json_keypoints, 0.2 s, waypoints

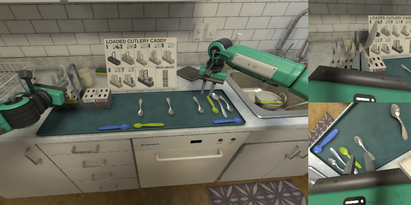R 673 -287 1028, -1 2 -100, 46 89 1, 25. L 650 334 1119, 98 -11 -17, -14 -98 -16, 2. Base. Head -3 41. Camera 139 -4 1446, 75 -4 -66, -6 -100 0
{"right": {"points": [674.4, -289.4, 1147.6, 662.3, -306.8, 1027.3, 683.4, -266.6, 1027.9]}, "left": {"points": [533.0, 347.5, 1139.0, 649.0, 323.5, 1116.9, 652.0, 344.9, 1120.5]}, "base": [0.0, 0.0, 0.000], "head": [-0.057, 0.719]}

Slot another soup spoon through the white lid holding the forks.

{"right": {"points": [667.7, -347.8, 1121.8, 662.2, -369.0, 1001.6, 670.7, -324.4, 1001.9]}, "left": {"points": [574.6, 373.1, 1144.9, 690.0, 353.1, 1117.2, 691.7, 373.0, 1116.9]}, "base": [-0.1, 0.1, 0.000]}
